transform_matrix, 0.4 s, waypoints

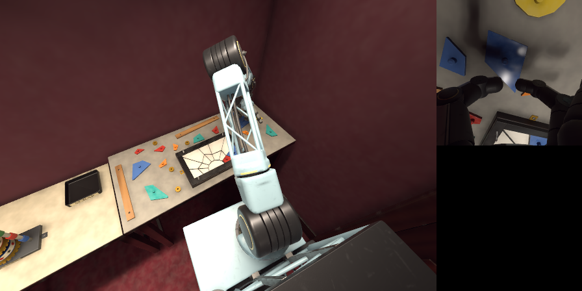R 738 -334 908, -4 -2 -100, -89 -46 4, 19, tips 0 -22 158, 30 125 157, 0 20 160, -30 122 159. Base. Head -24 52. Camera 9 173 1705, 57 -25 -79, -40 -92 0
matrix: 0.463 -0.886 -0.039 0.738 -0.887 -0.462 -0.017 -0.334 -0.003 0.043 -0.999 0.908; gripper: 0.019; thumb: 0.000 -0.022 0.158; index: 0.030 0.125 0.157; middle: 0.000 0.020 0.160; ring: -0.030 0.122 0.159
base: 0.000 0.000 0.000
head: -0.412 0.905

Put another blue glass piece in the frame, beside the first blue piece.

matrix: 0.425 -0.905 -0.026 0.756 -0.905 -0.424 -0.022 -0.348 0.009 0.033 -0.999 0.891; thumb: 0.000 -0.023 0.158; ring: -0.030 0.125 0.157
